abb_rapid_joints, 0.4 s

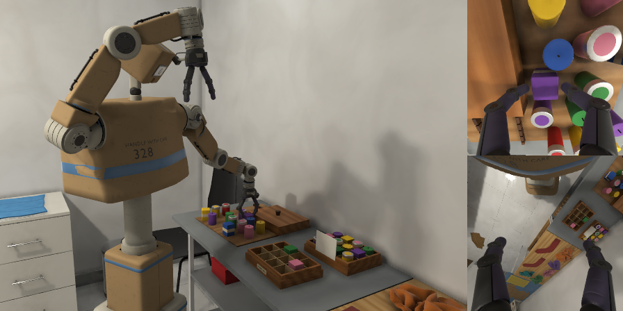R joints 161 -19 -126 52 59 103 -157, 239 57 709, 14 0 -99, 0 100 0, 126, tips 0 -74 146, 0 74 147. L joints -2 40 79 35 -31 -71 10, 76 726 66, 0 0 -100, -47 -88 0, 53, tips 0 35 146, 0 -35 146. Torso joints 680. Base. Camera 947 -972 781, -48 85 -21, 87 50 1
T_ROB_R: MoveAbsJ [160.9,-18.9,-125.9,51.9,58.6,103.5,-156.6], vmax, fine, tool0;
T_ROB_R: g_MoveTo 126.1;
T_ROB_R: Set_thumb [0.0,-74.4,146.1];
T_ROB_R: Set_index [0.0,73.6,146.7];
T_ROB_L: MoveAbsJ [-2.1,39.8,78.9,34.8,-30.5,-71.2,10.0], vmax, fine, tool0;
T_ROB_L: g_MoveTo 53.1;
T_ROB_L: Set_thumb [0.0,35.1,145.8];
T_ROB_L: Set_index [0.0,-34.7,146.3];
Set_torso [680.5];
Set_base [0.0,0.0,0.0];

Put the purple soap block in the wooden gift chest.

T_ROB_L: MoveAbsJ [-2.1,39.7,78.9,34.9,-30.5,-71.2,10.1], vmax, fine, tool0;
T_ROB_L: g_MoveTo 41.7;
T_ROB_L: Set_thumb [0.0,28.0,145.9];
T_ROB_L: Set_index [0.0,-28.2,146.3];
Set_base [0.2,0.0,0.0];
